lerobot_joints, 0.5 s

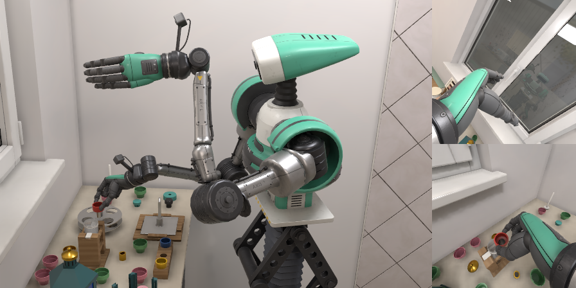R joints 9 13 -16 108 -23 -76 101, 541 -226 212, 59 22 -78, 35 -94 0, 20, tips 15 23 124, 15 70 125, 6 45 63, -10 43 56, -22 42 51. L joints 77 30 -25 119 28 -95 111, 499 121 765, 71 -66 -23, -70 -71 -11, 96, tips 15 12 123, 21 -106 124, 4 -106 125, -13 -107 122, -28 -104 102. Torso joints 396. Base. Camera 511 1447 1108, -19 -90 -38, -98 20 3
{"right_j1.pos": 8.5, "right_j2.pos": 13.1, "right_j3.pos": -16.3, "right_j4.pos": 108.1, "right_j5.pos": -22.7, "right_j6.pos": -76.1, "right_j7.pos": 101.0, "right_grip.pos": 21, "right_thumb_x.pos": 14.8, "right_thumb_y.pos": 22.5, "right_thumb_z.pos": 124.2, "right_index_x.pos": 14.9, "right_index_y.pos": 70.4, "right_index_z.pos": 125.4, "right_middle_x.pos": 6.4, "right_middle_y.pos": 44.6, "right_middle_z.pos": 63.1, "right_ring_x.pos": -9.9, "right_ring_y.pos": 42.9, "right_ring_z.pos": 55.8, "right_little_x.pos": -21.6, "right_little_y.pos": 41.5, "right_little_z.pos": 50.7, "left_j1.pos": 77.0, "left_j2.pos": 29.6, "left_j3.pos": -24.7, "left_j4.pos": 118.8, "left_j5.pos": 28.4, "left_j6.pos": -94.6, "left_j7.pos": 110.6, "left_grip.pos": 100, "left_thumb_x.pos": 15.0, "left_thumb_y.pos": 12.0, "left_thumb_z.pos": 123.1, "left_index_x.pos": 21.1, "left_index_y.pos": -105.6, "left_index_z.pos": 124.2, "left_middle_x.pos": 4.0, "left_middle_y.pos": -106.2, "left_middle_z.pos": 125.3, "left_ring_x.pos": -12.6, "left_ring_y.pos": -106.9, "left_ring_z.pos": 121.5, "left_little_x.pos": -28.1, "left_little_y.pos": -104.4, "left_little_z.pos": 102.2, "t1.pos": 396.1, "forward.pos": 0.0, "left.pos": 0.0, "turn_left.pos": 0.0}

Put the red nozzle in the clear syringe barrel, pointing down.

{"right_j1.pos": 12.7, "right_j2.pos": 12.5, "right_j3.pos": -19.5, "right_j4.pos": 97.7, "right_j5.pos": -23.7, "right_j6.pos": -71.4, "right_j7.pos": 105.8, "right_grip.pos": 5, "right_thumb_x.pos": 15.3, "right_thumb_y.pos": 34.1, "right_thumb_z.pos": 122.0, "right_index_x.pos": 16.2, "right_index_y.pos": 59.4, "right_index_z.pos": 123.2, "right_middle_x.pos": 6.5, "right_middle_y.pos": 44.7, "right_middle_z.pos": 63.1, "right_ring_x.pos": -10.0, "right_ring_y.pos": 43.2, "right_ring_z.pos": 55.6, "right_little_x.pos": -20.9, "right_little_y.pos": 40.7, "right_little_z.pos": 51.4, "left_j1.pos": 76.9, "left_j2.pos": 29.6, "left_j3.pos": -24.6, "left_j4.pos": 118.8, "left_j5.pos": 28.4, "left_j6.pos": -94.5, "left_j7.pos": 110.5, "left_grip.pos": 100, "left_thumb_x.pos": 15.0, "left_thumb_y.pos": 12.0, "left_thumb_z.pos": 123.1, "left_index_x.pos": 21.1, "left_index_y.pos": -105.6, "left_index_z.pos": 124.2, "left_middle_x.pos": 4.0, "left_middle_y.pos": -106.2, "left_middle_z.pos": 125.3, "left_ring_x.pos": -12.6, "left_ring_y.pos": -106.9, "left_ring_z.pos": 121.5, "left_little_x.pos": -28.1, "left_little_y.pos": -104.4, "left_little_z.pos": 102.2, "t1.pos": 396.2, "forward.pos": 0.1, "left.pos": 0.1, "turn_left.pos": 0.0}
